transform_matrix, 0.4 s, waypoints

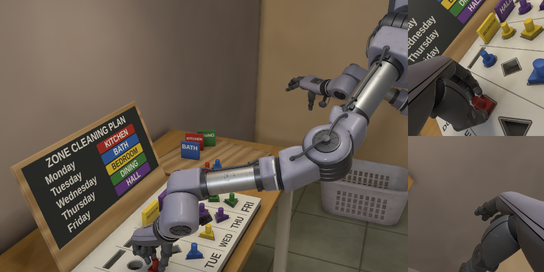R 482 -303 211, 52 -44 -74, 82 1 57, 96, tips 15 -12 123, 26 105 124, 5 106 125, -16 106 122, -40 102 103. L 418 662 60, 6 2 -100, -96 27 -5, 26, tips 15 -27 125, 22 -68 125, 5 -67 125, -11 -40 62, -27 -39 55. Base. Camera -170 1315 745, 53 -76 -38, -82 -57 0
right matrix: 0.246 0.820 0.516 0.482 0.898 0.007 -0.439 -0.303 -0.364 0.572 -0.735 0.211; gripper: 0.096; thumb: 0.015 -0.012 0.123; index: 0.026 0.105 0.124; middle: 0.005 0.106 0.125; ring: -0.016 0.106 0.122; little: -0.040 0.102 0.103
left matrix: -0.267 -0.962 0.055 0.418 -0.963 0.268 0.017 0.662 -0.031 -0.049 -0.998 0.060; gripper: 0.026; thumb: 0.015 -0.027 0.125; index: 0.022 -0.068 0.125; middle: 0.005 -0.067 0.125; ring: -0.011 -0.040 0.062; little: -0.027 -0.039 0.055
base: 0.000 0.000 0.000

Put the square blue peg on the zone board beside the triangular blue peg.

right matrix: 0.246 0.820 0.517 0.482 0.898 0.008 -0.439 -0.303 -0.364 0.572 -0.735 0.211
left matrix: -0.280 -0.959 0.055 0.422 -0.960 0.281 0.016 0.651 -0.031 -0.049 -0.998 0.081; gripper: 0.025; thumb: 0.015 -0.026 0.125; index: 0.022 -0.067 0.125; middle: 0.005 -0.068 0.126; ring: -0.011 -0.040 0.066; little: -0.027 -0.038 0.059
